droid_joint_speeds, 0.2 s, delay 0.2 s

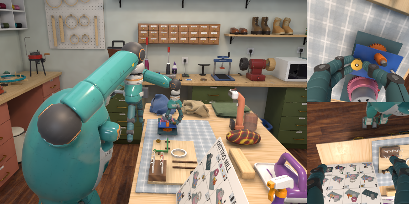R joints 119 88 -59 117 130 -112 -23, 307 -257 1218, 0 0 -100, 0 100 0, 126, tips 0 -75 146, 12 74 147, -12 74 147. L joints 81 95 -74 100 -79 79 -141, 436 443 957, 1 -1 -100, -96 -27 -1, 16, tips 0 17 144, 12 -17 146, -12 -16 146. Torso joints 467. Base. Camera 435 -989 1540, -9 95 -30, 100 9 1

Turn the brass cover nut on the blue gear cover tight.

[0.00, 0.00, 0.00, 0.00, 0.00, 0.00, 0.00, 0.00, 0.000, 0.000, 0.000, 0.000, 0.000, 0.000, 0.000, 0.000, 0.000, 0.00, 0.00, 0.00, 0.00, 0.00, 0.01, -0.02, 0.99, 0.000, 0.017, 0.006, 0.000, -0.015, 0.004, 0.000, -0.010, 0.005, 0.000, 0.000, 0.000, 0.00]
